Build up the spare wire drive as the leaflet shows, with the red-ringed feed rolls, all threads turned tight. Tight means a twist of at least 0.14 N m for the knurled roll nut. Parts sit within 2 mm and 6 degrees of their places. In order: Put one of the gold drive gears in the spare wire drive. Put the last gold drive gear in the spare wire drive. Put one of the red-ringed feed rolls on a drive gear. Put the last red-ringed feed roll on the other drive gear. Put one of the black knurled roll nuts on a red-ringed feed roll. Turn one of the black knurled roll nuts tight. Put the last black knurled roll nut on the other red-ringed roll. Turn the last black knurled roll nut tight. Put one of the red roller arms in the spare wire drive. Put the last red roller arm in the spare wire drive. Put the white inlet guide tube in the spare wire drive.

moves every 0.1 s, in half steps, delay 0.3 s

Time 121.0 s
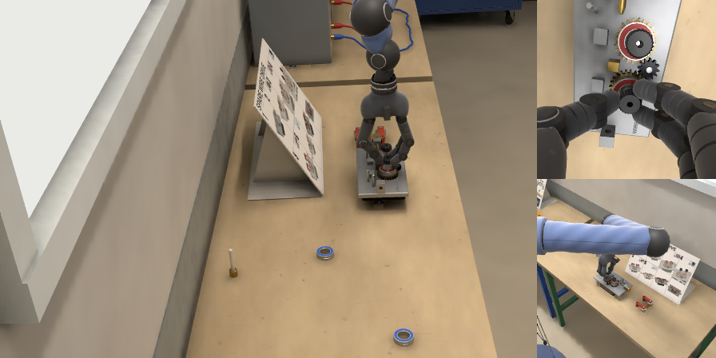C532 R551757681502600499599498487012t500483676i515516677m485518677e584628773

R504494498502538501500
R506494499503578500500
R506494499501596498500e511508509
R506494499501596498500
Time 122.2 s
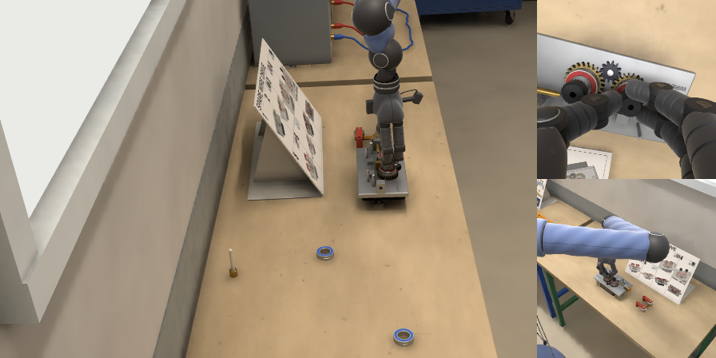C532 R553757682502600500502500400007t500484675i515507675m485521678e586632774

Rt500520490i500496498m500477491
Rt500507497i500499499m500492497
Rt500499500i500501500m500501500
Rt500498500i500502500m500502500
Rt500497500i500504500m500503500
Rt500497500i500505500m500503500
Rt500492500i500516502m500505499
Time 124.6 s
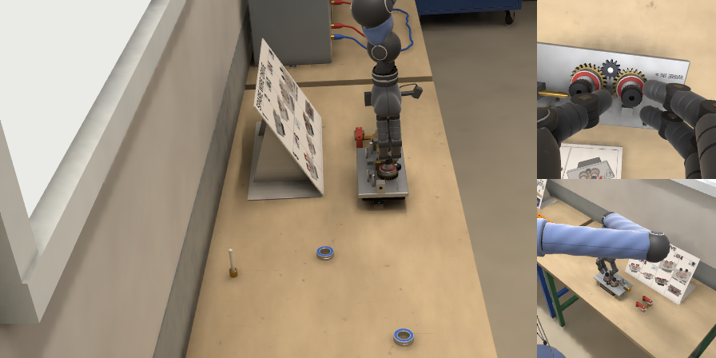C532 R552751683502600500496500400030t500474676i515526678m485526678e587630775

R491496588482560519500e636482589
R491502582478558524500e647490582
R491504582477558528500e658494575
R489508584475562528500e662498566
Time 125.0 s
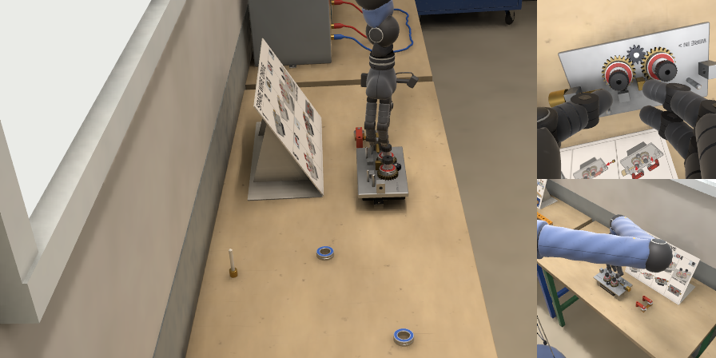C532 R550748697495600495462493408030t500474676i515526678m485526678e601626786

R487512590476564527500e643492548
R486516594481566518500
R485518593486568502500
R482524593491568482500
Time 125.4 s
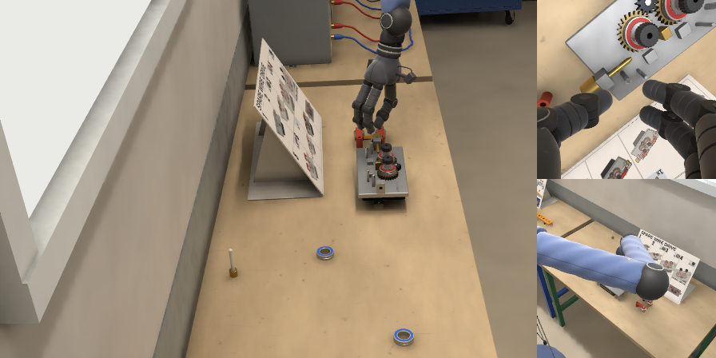C532 R547751717470594486427468439030t500473676i515526678m485526678e637624803

R480528586497564469500
R480530576500556462500
R484528559504544460500
R490522538506530461500e405514465
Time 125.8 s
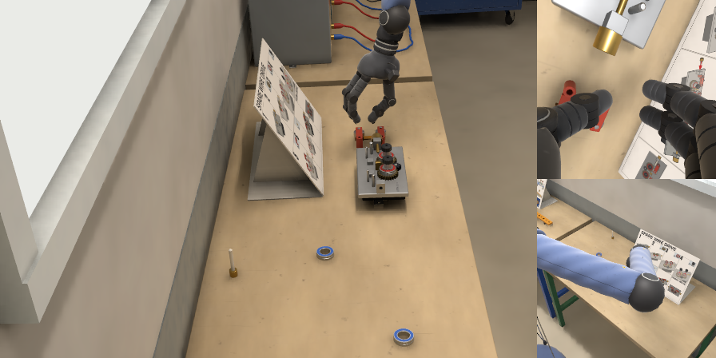C532 R543756737474596494405473483030t500473676i515526678m485526678e640624804

R495512519507518469500e420506469
R499502507504508483500
hold
hold
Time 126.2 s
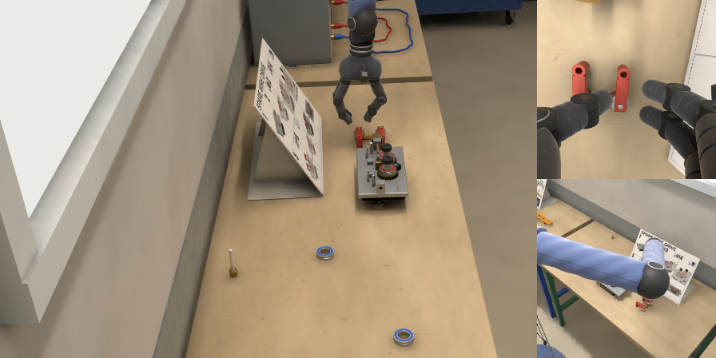C532 R541762747498600499400498507030t500473676i515526678m485526678e625626798

hold
hold
hold
R500498497
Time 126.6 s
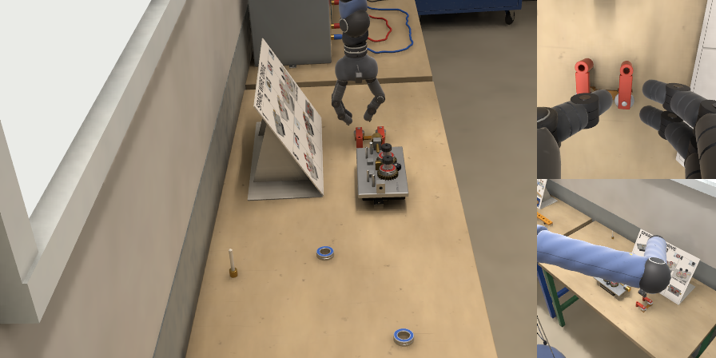C532 R541762747500600499400501507030t500473676i515526678m485526678e622626797

hold
hold
R503496497
hold
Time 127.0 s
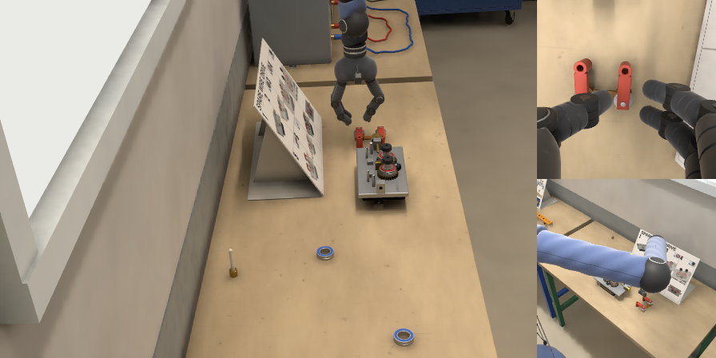C532 R541762747501600499400501507030t500473676i515526678m485526678e622626797

R503498497
R504506498502500501500
R507518498
R507530498
R506538499
R504536498
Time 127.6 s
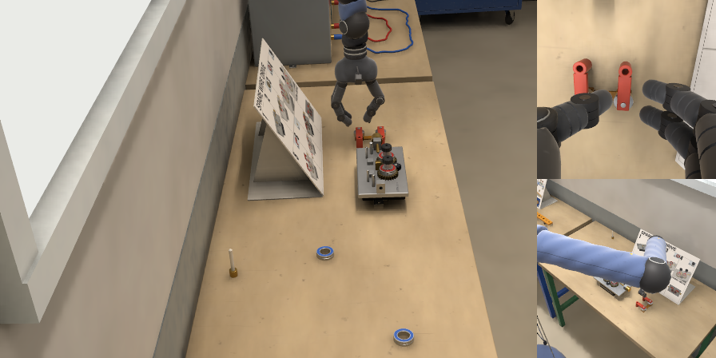C532 R541764747500600500400500507030t500473676i515526678m485526678e622627797

R504532498
R503520497
R503512497
hold
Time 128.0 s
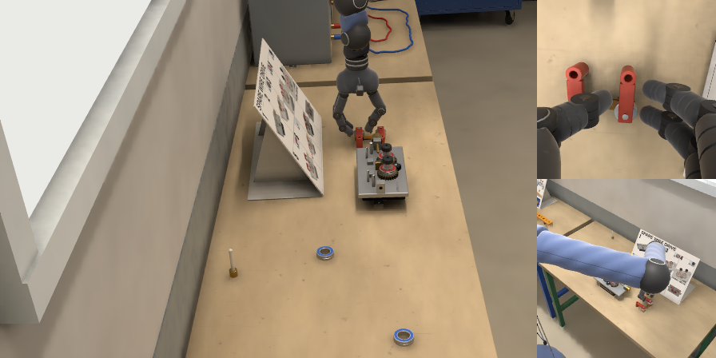C532 R542771747501600500400501507030t500473676i515526678m485526678e620630796

hold
hold
hold
hold
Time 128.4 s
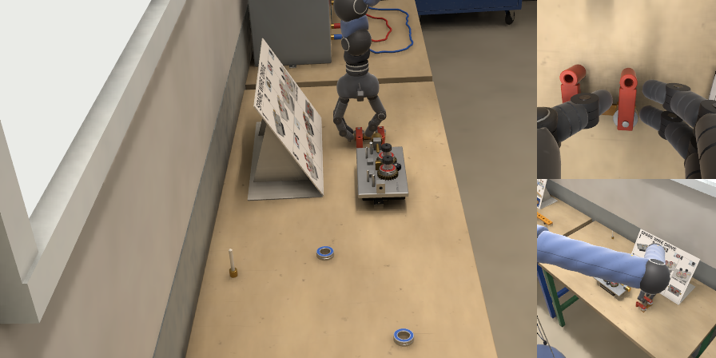C532 R542774747500600500400500507030t500473676i515526678m485526678e619631796

R503496500
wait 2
R503496497
hold
Rt500503500i500497500m500497500
Rt500505500i500495500m500495500
hold
R500496497502502501500t500505500i500495500m500495500
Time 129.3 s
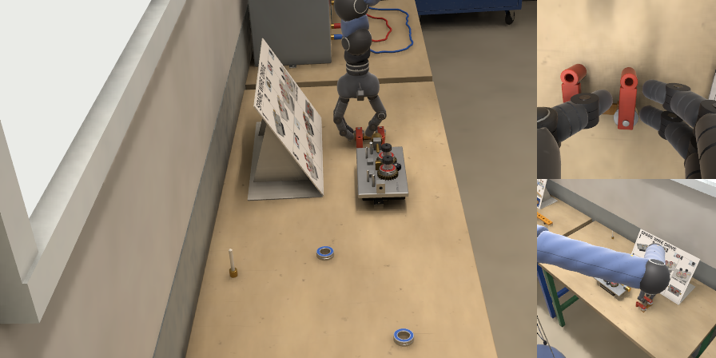C532 R542774747500600500400500507029t500474676i515525678m485525678e620631796

Rt500504500i500495500m500495500
Rt500504500i500495500
Rt500499500i500495500m500495500
Rt500502499i500499499m500498499
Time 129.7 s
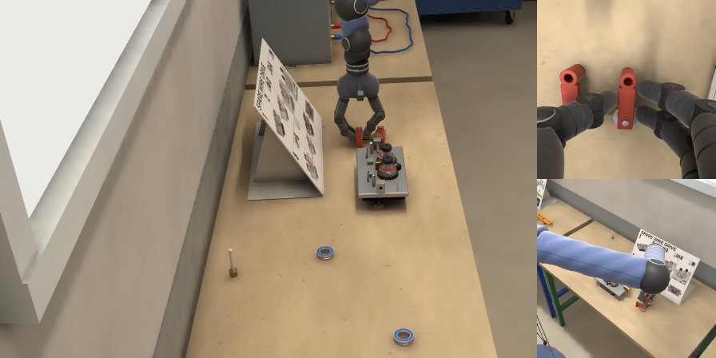C532 R542774747500600501400500508017t500480676i515519678m485519678e620631796

R504498498t500507497i500496498m500496498
Rt500513495i500494497m500494497
Ri500493497m500493497
R501496498i500492497m500492497
R501494498
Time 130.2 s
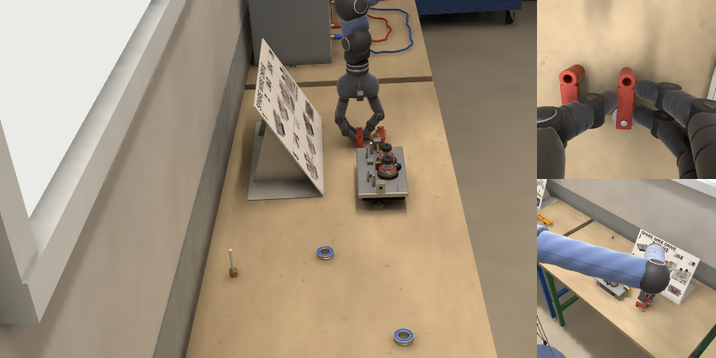C532 R542774747500600501400500508014t500481676i515518678m485518678e620631796

R501490498
R503484497
R503474497
R503462497
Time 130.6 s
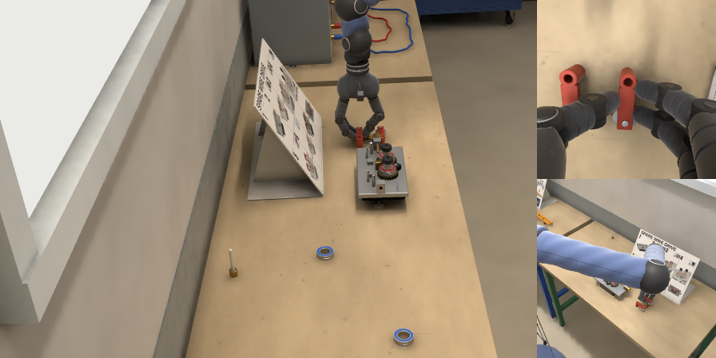C532 R542774747500600501400500508013t500482676i515518677m485517677e620631796

R502450488
R502440476e500480503
R502432453e491480498
R504428431e482486493
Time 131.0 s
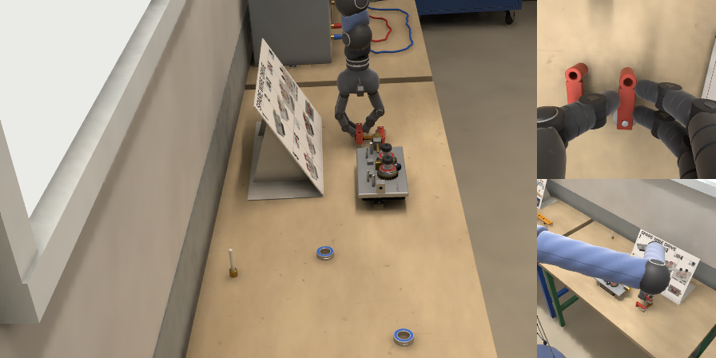C532 R542769747500600501400499508013t500482676i515518677m485517677e621630797

R504432408e466492485
R505442394e449492477
R504452383
R504464377
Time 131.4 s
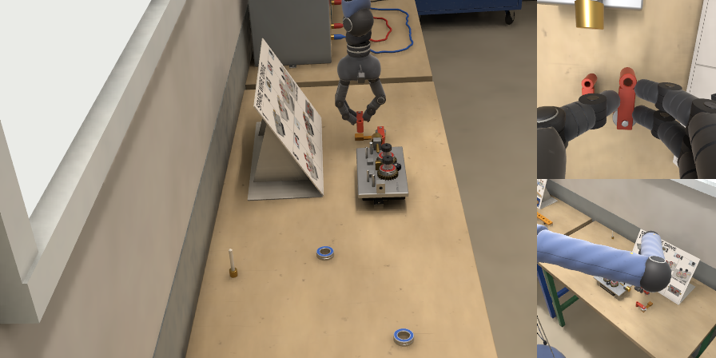C532 R542755736499600501400499508013t500482676i515518677m485517677e618625796

R503474374
R505480373e419510448
R506486374e417510441
R508492375e416510435
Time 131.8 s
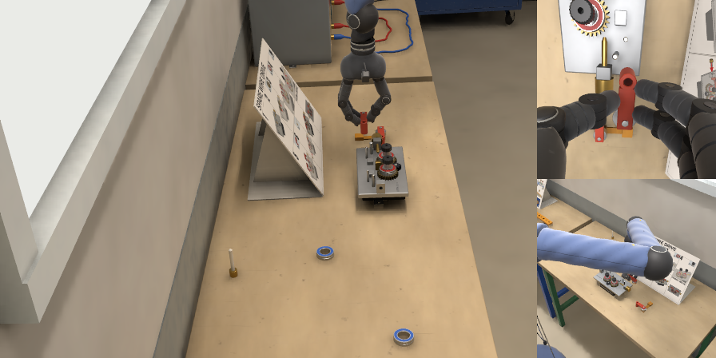C532 R542746712499600501400499508013t500482676i515518677m485517677e604626788

R506502390498500499500e422496437
R504510408e433488443
R503516438e457498461
R505518465
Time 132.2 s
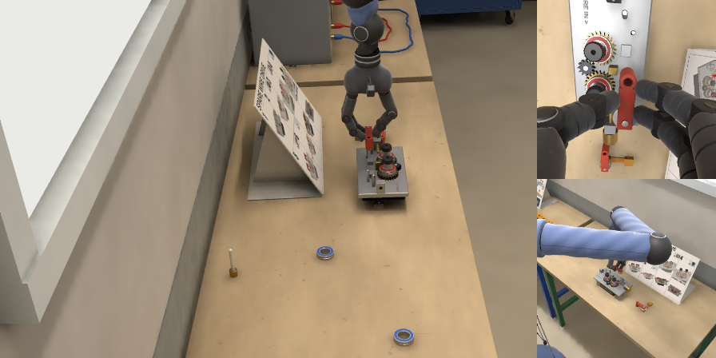C532 R543744686499600501400499508013t500482676i515518677m485517677e585626774

R503516487
R502512494
R501504498
hold
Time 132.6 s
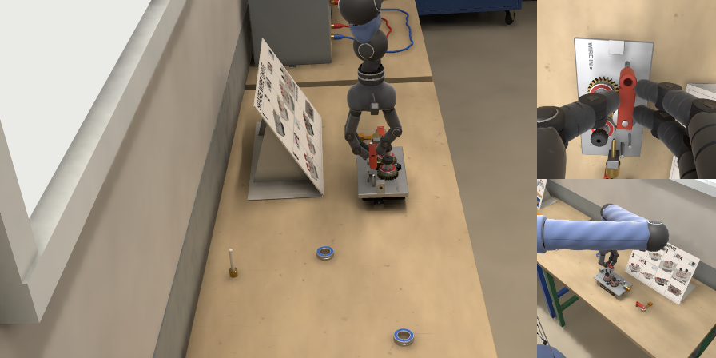C532 R543748675500600501400500508013t500482676i515518677m485517677e579626768

R503496497
hold
hold
hold
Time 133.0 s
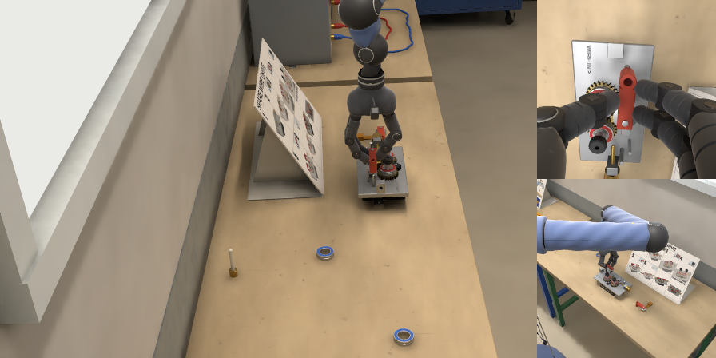C532 R543750675500600500400500508013t500482676i515518677m485517677e579628768

R503500500502498501500
R503504500
R503506497502498501500
R503508497500500503500
